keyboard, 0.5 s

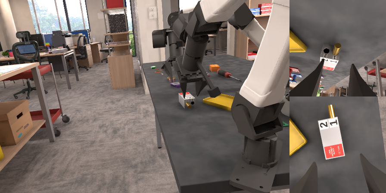R 122 200 804, -2 93 -37, -99 -6 -10, 68. L 130 220 669, -7 81 58, -99 1 -13, 42. Camera 291, -3 31 95, 100 9 0

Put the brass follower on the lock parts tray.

R> d14 f50 s8 k4 l2 x3 L> d1 f42 w21 k2 e3 l1 x3
